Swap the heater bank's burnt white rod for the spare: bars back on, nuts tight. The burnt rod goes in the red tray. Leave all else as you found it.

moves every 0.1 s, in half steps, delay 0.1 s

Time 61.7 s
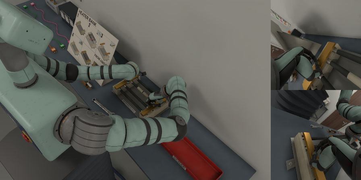C550 R523738421500600500404499528002t514528590i517548591m505537553e532673349 L486738464500600500539500408002t515472589i516452591m506463553e420695438

Rt500502499i500498499 L494498500t500498499i500502499m500500499
R496496498499502499500t499500500i501500500 Lt500501500i500499500m500500501
R496496498499508499500t500499500i501501500 L494500500500506500500t500501500m500500501
R497496500500516500500t500498500i500502500 L496500498500514500500t500502500i500498500
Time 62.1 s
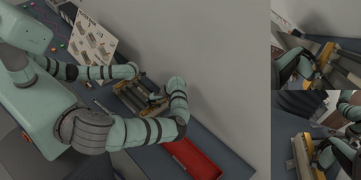C550 R522738421500600500404500529004t514527590i516548591m505537553e532673349 L486738464500600500539500408004t515473590i516451591m506463553e420695438

R497496500500534500500t500498500i500503500 L496498498500530500500t500503500i500497500
R496496501500554500500t500495501i500504500 L494498500500550500500t499503500i500497500e460492551
R497494500501574499500t500496500 L496496501499570499500i500497500
R497492500501592499500 L496496501499584499500
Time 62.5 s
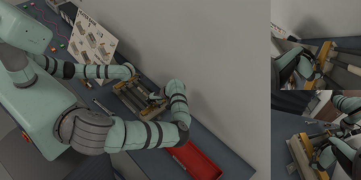C550 R522738421500600499419501559009t514523591i516552591m505537553e535673339 L485739464500600501509501400008t515476589i516448590m506463554e410693449

R500494500500602500500t500500499i499502500m500499503 L497494503499592499500e441452584
R501496499500604500500t501502500i499502500m500499506e496516452 L500492503497596500500
R500496497501604499500i499502500m500499506e472554455 L501492504497598500500t501499500
R503496497503608497500i499501500m500500505 L501492504497600500500
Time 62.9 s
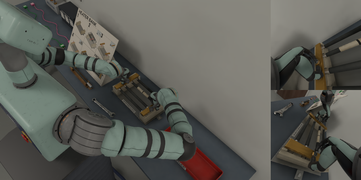C550 R523738421500600498483502599011t514522590i516555592m505536557e534677328 L486738465499600501442500419010t514477590i516446591m506463554e398682465

R503496497503606497500m500500504 L501492501497598500500t500499500
R499498496503602497500 L501494499496592498500
R497498494502586496500 L501496499497576497500e503440530
R497498497500566497500 L500496500497558497500
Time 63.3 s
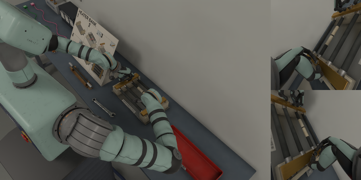C550 R523738420498600500550501586010t515523590i515555591m505536561e526689327 L486738465499600500405499470009t515476590i516445591m506463554e394672472

R497500497500540497500 L500496500499534499500i500502500
L500494500499512499500
hold
R499496499 L499496496i500502499
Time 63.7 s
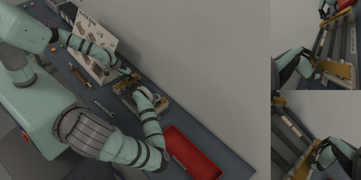C550 R523738420500600500575500566010t515523590i515555591m505536562e518696330 L486738465500600500400500498009t514476590i516445591m506463554e396664475

hold
Li500502499
R497498500 Li500502499
hold
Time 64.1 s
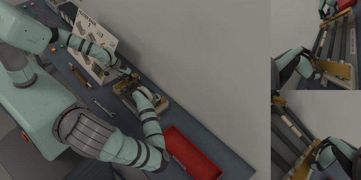C550 R523738420500600500575500566010t515523590i515555591m505536562e518696330 L486738465500600500400500498009t514476590i516446591m506463554e396665475

R497496500 L500496497
hold
hold
R499498499t500501500i500499500 L497498500t500500501i499500500m500501505
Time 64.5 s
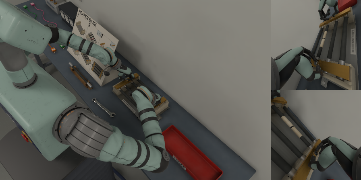C550 R523738420500600500575500566010t515523590i515555591m505536562e518696330 L487738465500600500400500498008t514476590i516447590m506463554e396665475

R499500499t500505500i500495500 L497500500t500496501i499499501m500501509
R499500499500498500500
Ri500495500 L499498499500498500500t500496500
R499498499500494500500i501495500 L499498499500494500500t500497500
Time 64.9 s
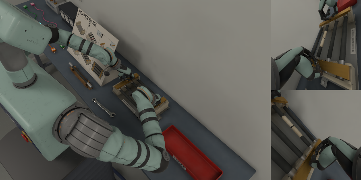C550 R523738420500600500574500567004t515527590i515551592m505536562e518696330 L487738465500600500400500497005t515472591i515446591m506464562e396665475

R499498499500486500500i500501500 L497496500500488500500
R499498499500476500500t500499499i500498499 L497496500500478500500t500501500
R500498497500466500500t500502498i501495497m500500498 L499496499500468500500t500500499i500503499m500500499
R499496499500454500500t501506497i502491496m500500497 L499496499503458500500t501497497i501507497m500500497
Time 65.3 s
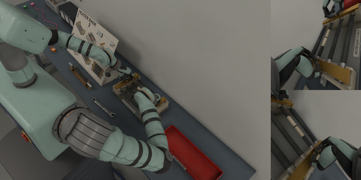C550 R523738420500600500564500577004t515527590i515551591m505536562e520694329 L486738465500600499401500484005t514472591i515446592m506464563e395667474

R500494500500444500500t501507497 L499496499503448500500t501494496i501509496
R500494500501432501500t501508497i502490496m500500497 L497496497501438499500m500500497
R500494500501424501500i501491496m500500497 L496496496501432499500t501492497i501507498m500500497
R499494501500416503500 L496496496500424500500
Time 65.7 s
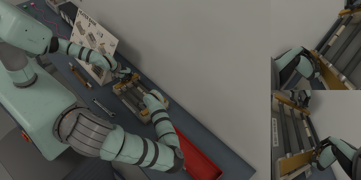C550 R523738421500600500515500599001t515528590i517548591m505536558e532681326 L486738465500600500421500439002t514471589i515449590m506463559e396678468

R497494503499410501500m500500497 L497498494501418501500i501507497m500500497e541546456
R496494501501408501500 L497500494501416501500t502491496i502508496
R494494503501410501500 L499500496503416500500m500500497
R493494501501414501500m500501498 L500498494503420500500
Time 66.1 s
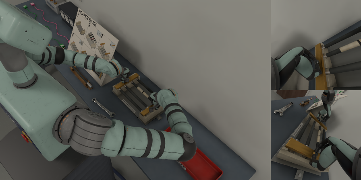C550 R523738421501600500449501586002t515528590i516548591m505536555e537671333 L485738465500600499473499404000t513469589i516452590m506463556e405689457

R493496501500418503500 L502498493501426501500
R494496500500428503500 L502498493501436501500i500505498m500499498e555516441
R494496500500438500500 L502498496501444501500
R496498501499448499500 L503498497501454501500
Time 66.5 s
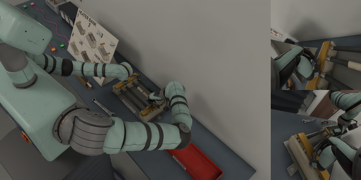C550 R522738421500600501411500546002t515527590i516548591m505537553e534672344 L485738464501600500523500403000t512469589i516452590m506463553e415694444

R494498500497460500500 L501498499501464501500
R494496500499478501500 L501498501500480500500
R496498501 L501498501
R496498501499498499500
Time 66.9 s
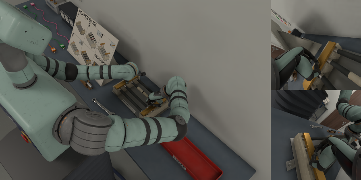C550 R522738421499600501404499529002t515527590i516547591m505537553e533672350 L485738464501600500539500408000t512469589i516452590m506462553e419694439

hold
Rt501507496i501495497 Lt504494497i501504498
Rt500503499i500498499 Lt501498499i500501499
R496498501500502500500t500499500i500501500 L501500501499502501500t500501500i500499500
R496498501500508500500t500499500 L500500500499506501500t500501500i500499500
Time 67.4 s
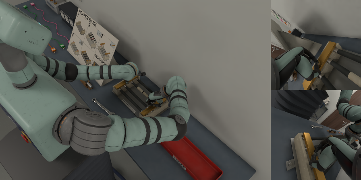C550 R522738421499600500404499529004t515526590i516548591m505537553e533672350 L486739464500600500539500408001t511470589i515451590m506462553e420694439

R497496500499516499500t500498500i500502500 L499498499499514501500t501502500i500498500
R497496500499534499500t500498500i500503500 L499498499500532500500t501502500i500498500
R494496500500552500500t499495501i499505500 L497498500500550500500t500504501i499496500e461490552
R496494498500574500500t500496500i500504500 L496496501500570500500t500504501i499496500
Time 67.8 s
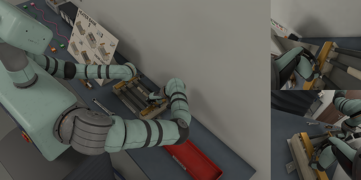C550 R522738421500600500415500552008t515523591i515551591m505537553e535672343 L486739464500600501517501401005t512473589i515448590m506462553e414694445

R499494499500594500500i500502500 L496496501497586500500t500503500
R500494500501602499500t500500499i500502500m500500502 L496494501497594500500i500499500
R500494500501602499500t500502500i499502500m500500505e492524447 L499494501497596500500i500501500e446442577
R500494497500606500500t500503500e461574449 L501494504497600500500t501500500i500501500m500501503
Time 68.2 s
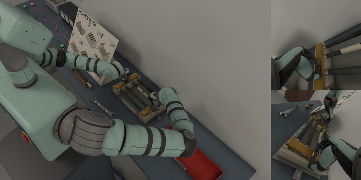C550 R522738421500600499464501593012t514521590i515554591m505537554e538670333 L486738464500600501458501409009t512476590i515446590m506462553e404688458

R506498495501612499500m500500505 L501494504497604500500t502501501i500499501m500500505
R504498496503610497500m500500504 L500494503497600500500m500500505
R502498496502604496500m500499504 L501494501497592500500m500500505
R499500496502586496500 L501494501496576498500m500501504
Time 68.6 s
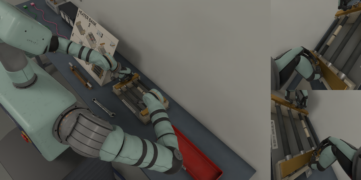C550 R523738420498600500543501590010t515523590i514555591m505537560e528686326 L486738465499600501407499463010t513476590i515445591m506463558e395674471

R497500497500562497500 L500496500497556497500
R497498497499536496500 L500496497499532499500m500500502
Lt501500500e508482506
Lm500500501
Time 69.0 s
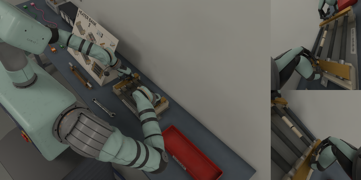C550 R523738420500600500575500566010t515523590i514555591m505536562e517697330 L486738465500600500400500498010t514476590i515445591m506464561e397664475

R499498499500500500500
hold
Rt500501500i500498500 Lt500498500i500501500
R499498499t500505500i500495500 Lt500495500i500505500
R499500499i501495500 L500498500
